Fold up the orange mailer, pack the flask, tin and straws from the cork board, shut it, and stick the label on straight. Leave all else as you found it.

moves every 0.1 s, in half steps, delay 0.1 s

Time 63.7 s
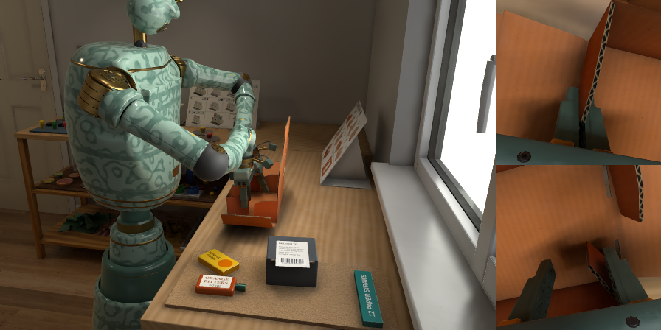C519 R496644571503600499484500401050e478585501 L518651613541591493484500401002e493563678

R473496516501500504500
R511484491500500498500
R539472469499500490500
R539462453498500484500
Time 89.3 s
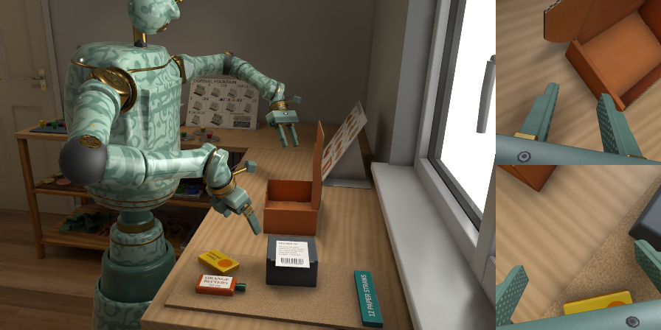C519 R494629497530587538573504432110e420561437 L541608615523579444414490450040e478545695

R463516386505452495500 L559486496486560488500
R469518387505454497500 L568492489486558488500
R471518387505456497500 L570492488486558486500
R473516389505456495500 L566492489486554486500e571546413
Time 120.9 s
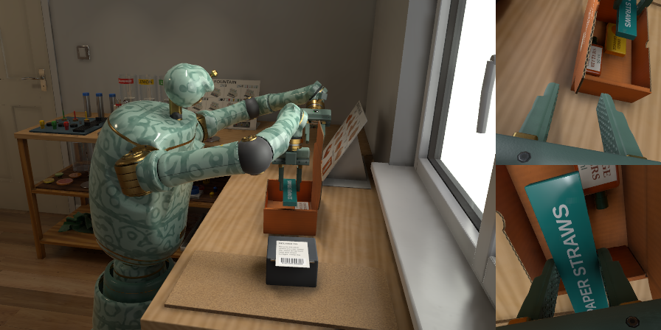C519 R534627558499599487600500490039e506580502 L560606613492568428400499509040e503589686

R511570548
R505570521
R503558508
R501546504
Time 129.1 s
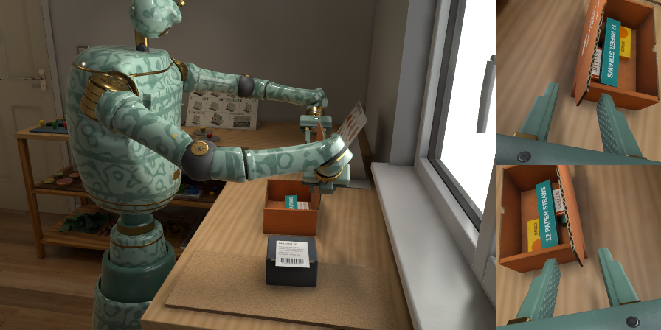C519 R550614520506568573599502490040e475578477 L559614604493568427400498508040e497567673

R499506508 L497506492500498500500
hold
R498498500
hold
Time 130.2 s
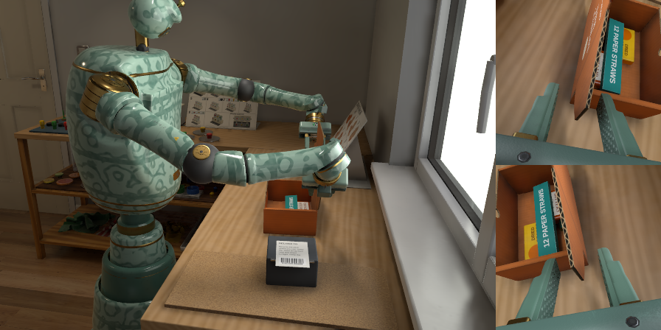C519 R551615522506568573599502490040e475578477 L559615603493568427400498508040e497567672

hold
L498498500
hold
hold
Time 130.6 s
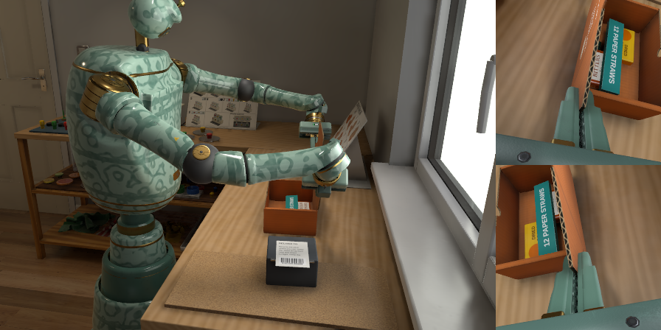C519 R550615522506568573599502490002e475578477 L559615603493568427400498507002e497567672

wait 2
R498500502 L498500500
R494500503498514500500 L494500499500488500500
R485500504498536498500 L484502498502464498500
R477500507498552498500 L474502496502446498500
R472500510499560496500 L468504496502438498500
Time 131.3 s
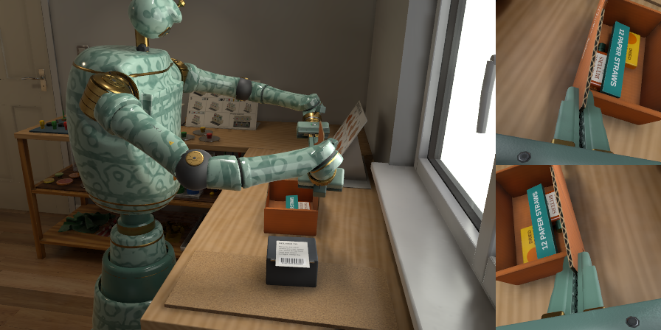C519 R549615522520568570596501472002e465584467 L557615602507568427401499490002e490566682

R474500513499560496500 L471504494502438498500
R478502513498554498500 L475506492502444500500
R482502514500550498500 L475506492500450502500
R484502514500550498500 L475510488500452502500e487524504
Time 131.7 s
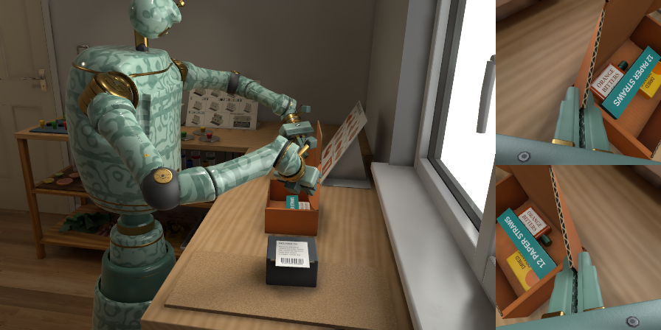C519 R543615525549567555575499434002e453588459 L551615601540567437415502448002e484562690

R484504516501550496500 L476512485500450500500e489558492
R483504520501554494500 L476514483498446498500e497566479
R485506522501558490500 L478516481497442495500
R487508522504560488500 L481518479495442491500
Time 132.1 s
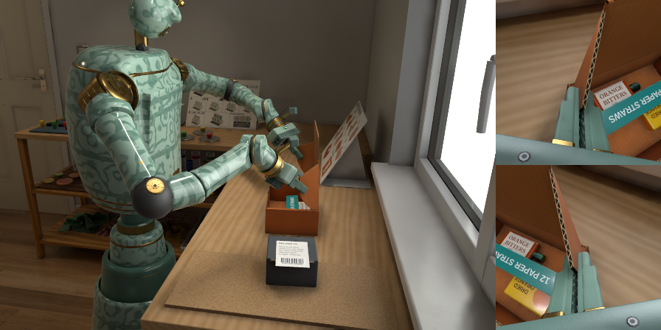C519 R539615529571564531543497410002e449598465 L546615598565563458443504418002e482575686

R487510522506560485500 L483520479491442489500
R487512520507556479500 L483524479488444482500
R483520518508552469500 L480530481486450472500
R480526511506540458500e454550554 L482536487487462462500e470582439
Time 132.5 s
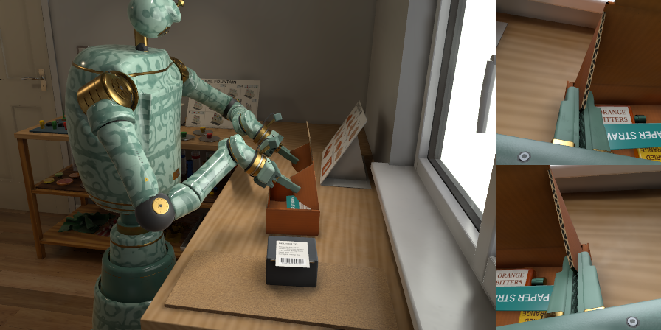C519 R535619535589546496495500400002e443614484 L541618592589545489487501401002e482596670

R477532505501522448500e451528515 L480544497489476452500e467558465
R480528501498510453500e460516498 L481540503492488456500
R488514500499504478500 L489524505499494482500
R496502499501502494500
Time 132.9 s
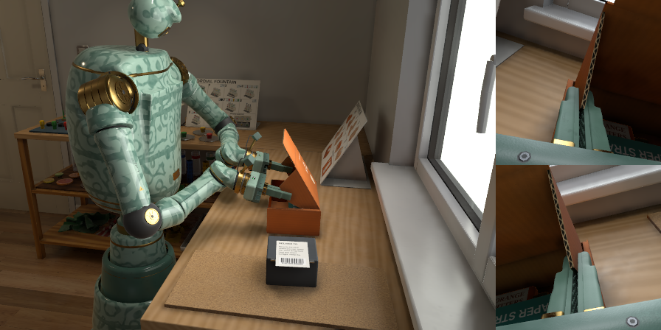C519 R531624536597518487486503401002e435618485 L537624591599516495495496400002e476604665

hold
R500498498 L499506506502496502500
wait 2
R500498498502502498540
R500498498502502498540
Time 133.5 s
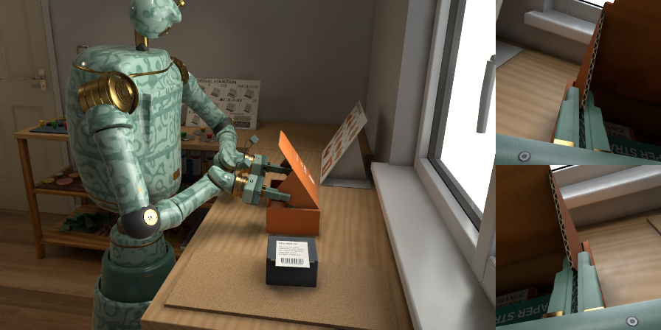C519 R531624536597518486486503401014e435618486 L537624591599516495495496400002e476604665

R500498500500500500540
R500500500500500500533 L500506502
hold
hold
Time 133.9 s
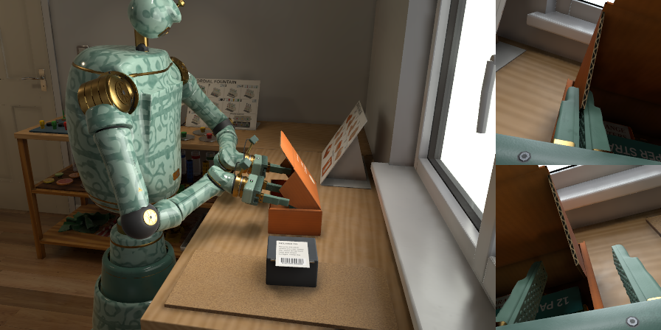C519 R531624536598517486485504401076e435618486 L537624591599516496497497400002e476605665

R484496502500498502500
R449488507
R437478505493490509500
R460468496483474524500e500472441
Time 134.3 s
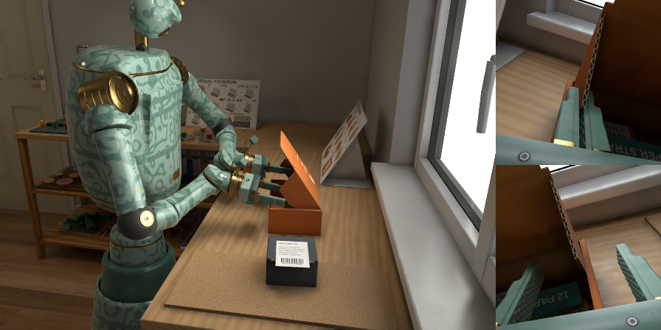C519 R522622537597520489489501401076e430619483 L537624591599516496497497400002e476605665

R488462488475460537500e533448420
R498460486472454541500e550434420
R498460488472454541500e559426427
R498458488472454541500e563416436
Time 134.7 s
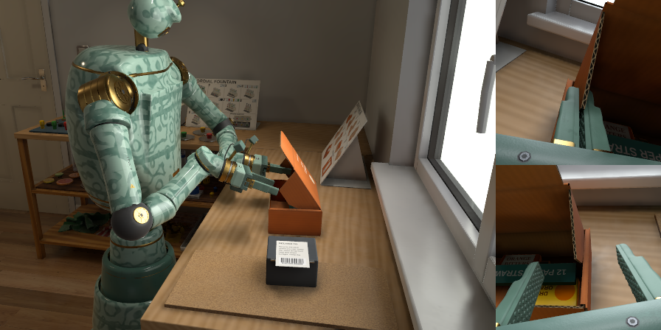C519 R520615535589543510518486403076e439606466 L537624591599516496497497400002e476605665

R498458484470454540500e564408446
R497458481470454540500e561404456
R495458481472456543500
R495456481472456543500
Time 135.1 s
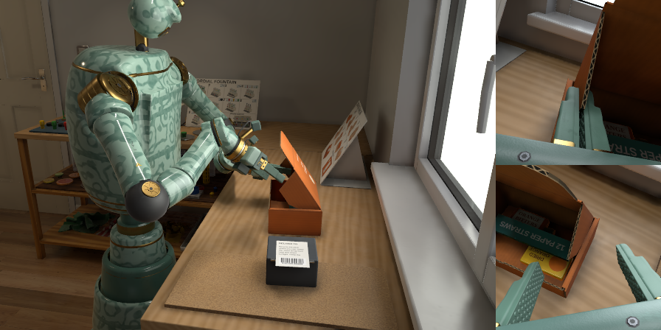C519 R519606531566571524555477420076e452586457 L537624591599516496497497400002e476605665

R504454484472454541500
R523452495472456541500
R538450505472456543500
R547448513472456541500
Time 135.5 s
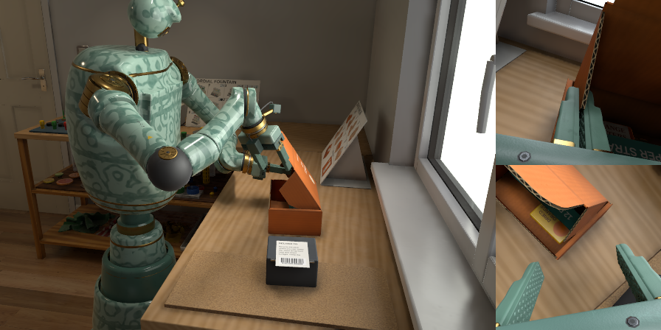C519 R522597529532592524584484447076e468568462 L537624591599516496497497400002e476605665

R550448515472456541500
R552452521474458539500
R547464539477464531500
R535488569485476522500
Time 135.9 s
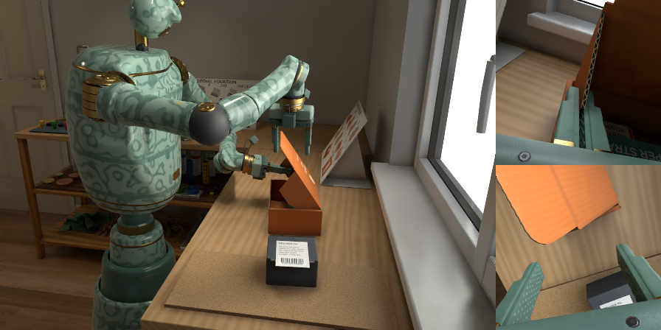C519 R533586533497599510598505480076e485549484 L537624591599516496497497400002e476605665

R524510586490486515500
R517524583493492509500
R506536570497496508500
R493546548499498508500
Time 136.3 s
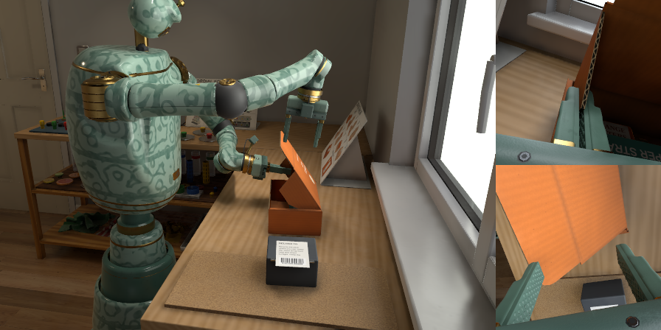C519 R538589551484599501598516490076e490547508 L537624592599516496497497400002e476605665

R482550530501500508500
R472552514503502510500
R473556506503502510500
R486564502501502508500
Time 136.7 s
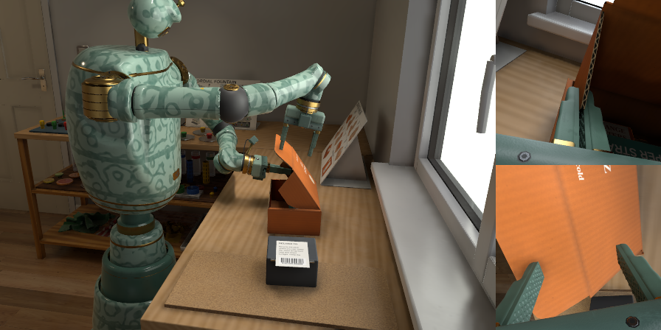C519 R533600555476597502597524491076e490553510 L537624592599515496497496400002e476605665

R502562500501502506500
R520556499
R525544497500502500500
hold
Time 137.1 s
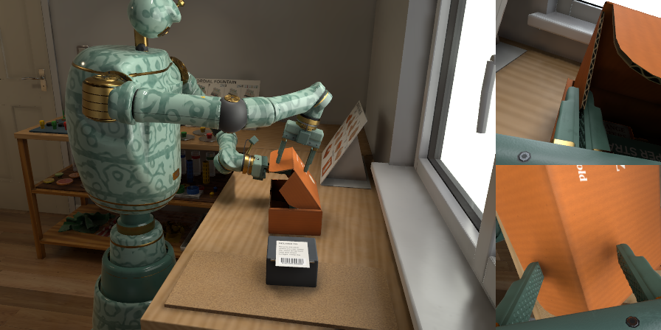C519 R535610555472596503595529491076e489559516 L537624592599516497497497400002e476605665

R506508501
hold
hold
R502504500498502498472 L498504500497500504538
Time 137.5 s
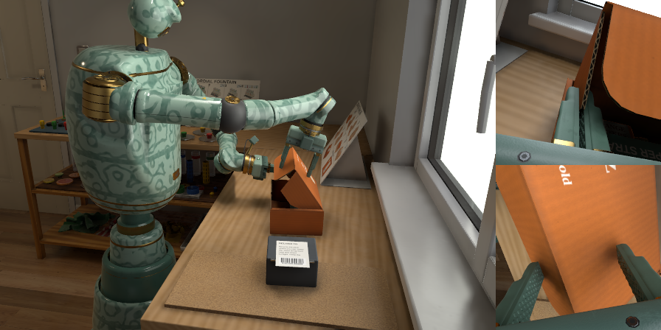C519 R536611555472596503595529491076e489559517 L537624592599516497498497400002e476605665

hold
R502502500
L500498500
hold
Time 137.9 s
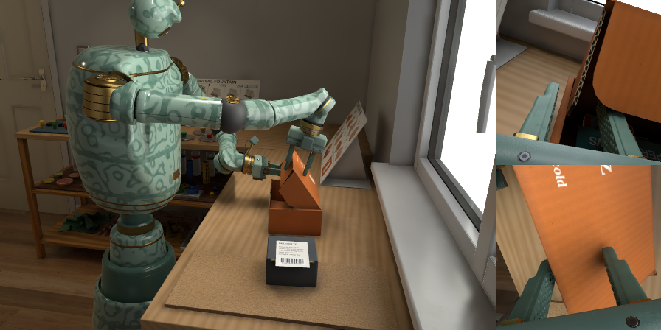C519 R536612555472596502596528491049e489559517 L537625592598517497498496400040e476605665

L478494501
L441490502500502500500
L440486510507510507500
L467486520518520515500
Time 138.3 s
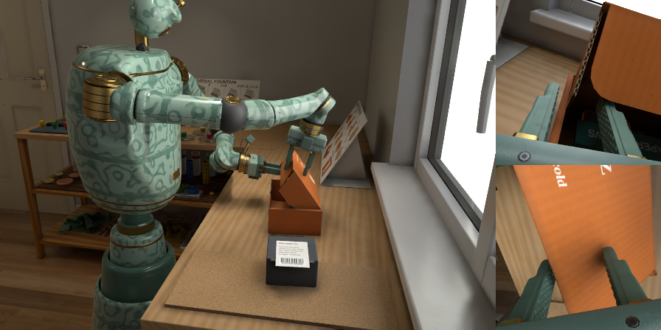C519 R536611555472596502596528491049e489559517 L529623592598518495496496400040e472606668

L498488528527530522500e525426568
L518492533531534526500e534402573
R496510501499500490500e497520467 L528494534531536526500
R486520502498500473500e494538428 L530494534531536526500
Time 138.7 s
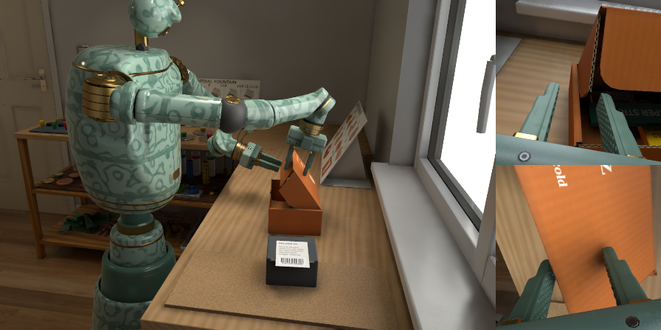C519 R536612555475597502596525491049e489560514 L530621599589540477468516406041e478587683

R476532499497502465500 L529492536529534524500
R473540494495500461500 L529488540531534525500
R475546494495500461500 L530488543531534526500
R478542499495500461500 L529490540531534526500
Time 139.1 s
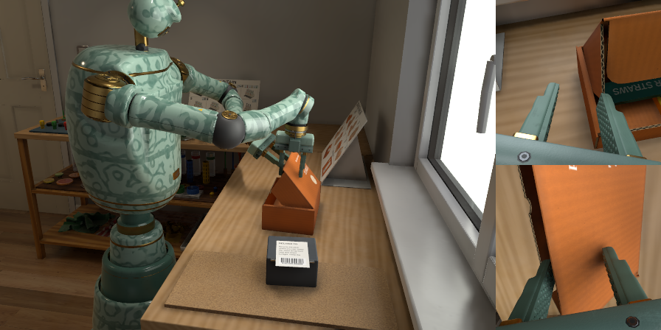C519 R531618556505600500599495490049e486569498 L536620607571563467441527424040e478568693

R482542498495500461500 L524490532525530522500
R484544498495500461500
R488536498496500469500 L502498502
R492520499498500486500
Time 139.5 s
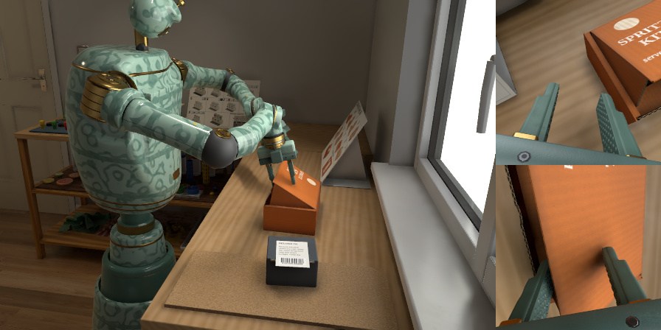C519 R528625556531595497595469490049e481577492 L540619611560572466429529436040e478561694

hold
hold
hold
hold
hold
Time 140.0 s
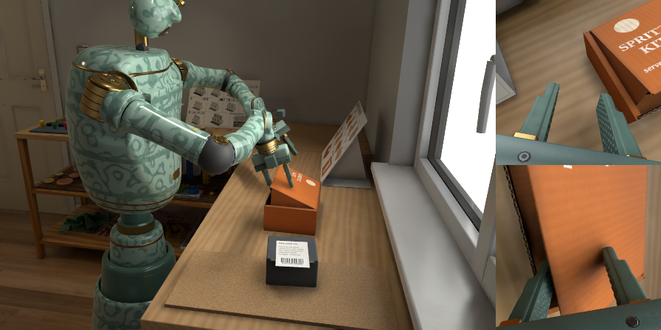C519 R527626556534594496593466490049e481578491 L540619611560572466429529436040e478561694

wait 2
R488504512502510514539 L510504489513516510460
R478510527503520525500 L519504478524530517500
R474522527503516521500 L524502475527534520500
R477530517503508510500 L523502477527536522500
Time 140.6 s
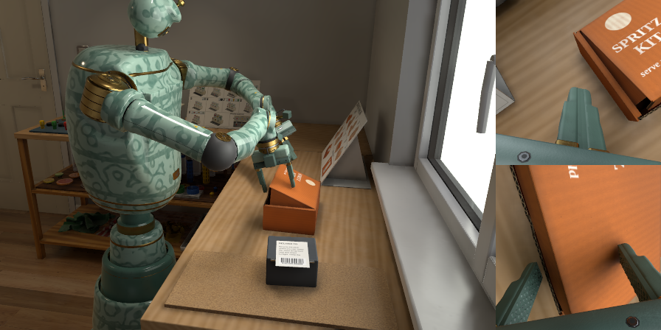C519 R524629560523597495595477481089e483577497 L543620608546583468416529454000e486558688

R483534508502504502500 L521500477525536522500
R492534503499502496500 L521500477526534520500
R496532499499500496500 L521500479527534520500
R496528499501498496500 L521500479527534520500
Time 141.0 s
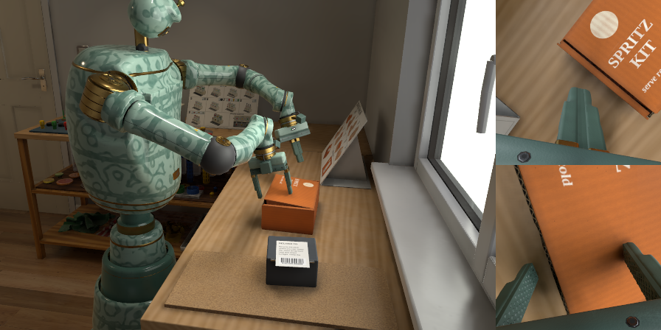C519 R522635561524597494594475479089e481581498 L548620603525594477404521483000e497554676

R498518500 L523500479527536520500
R498508500500500500500 L523500481527536520500
L525498481527534520500
L523498483526532520500
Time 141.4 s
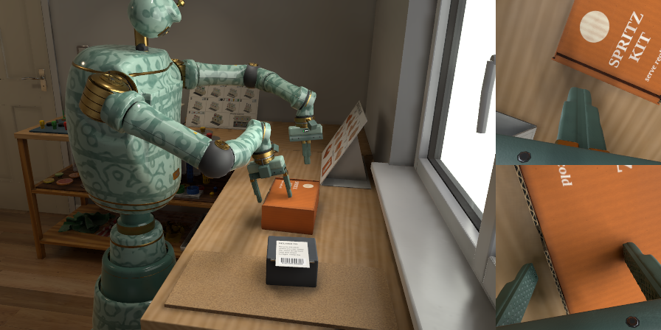C519 R522637561526596494594473479089e481583498 L554620598503600496401504516000e506552658

L514498490514520512500
hold
hold
L500500500
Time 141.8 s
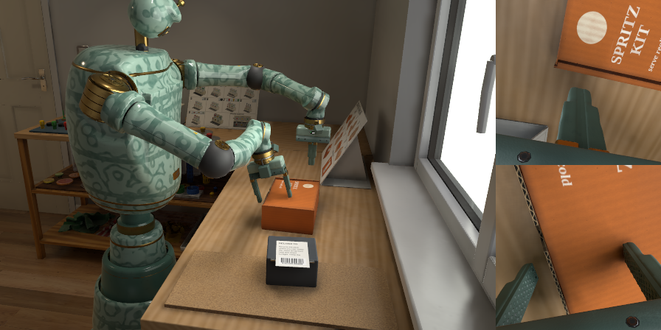C519 R522637561527596494594473479089e481583498 L555620597499600500402499522000e508552651

R498498500499500504486
R498472500
R497444495502498502500
R499426476503492496500
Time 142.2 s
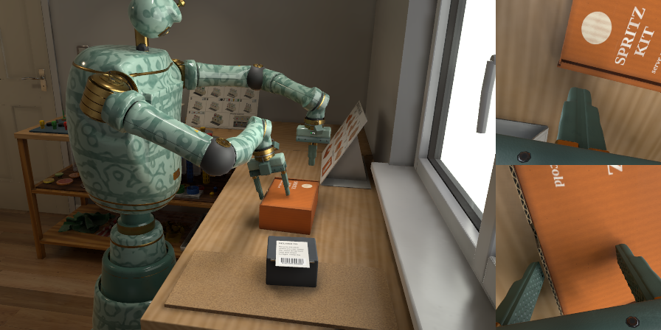C519 R522631561525597494594474480075e482579497 L555620597500600500402500522000e508552651

R499432451503484490500e493478436
R501456421504472484500e467502404
R504478396505462480500e438518378
R502488383505458478500
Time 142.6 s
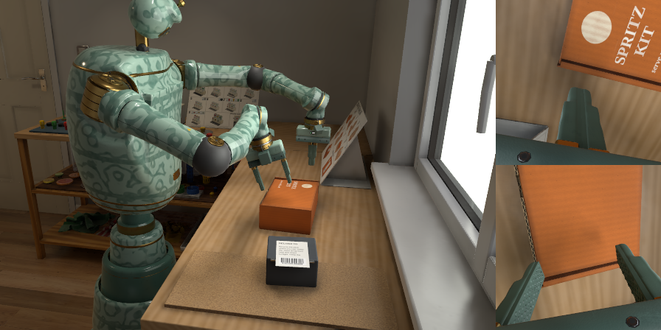C519 R522621545536593504593464497075e475578477 L555620597500600500402500522000e508552651

R500492383505458477500
R500492387505460477500
R500490385505458477500
R500490387505458477500
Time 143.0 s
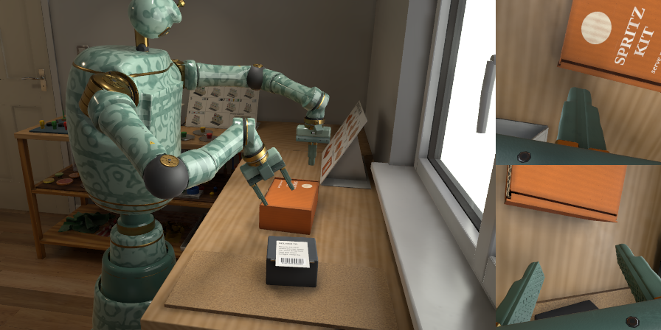C519 R522619520548585521582448523075e451578452 L555620597500600500402500522000e508552651

R499492389505458478500
R497492389505458478500
R497490389507458477500
R496488386507456477500
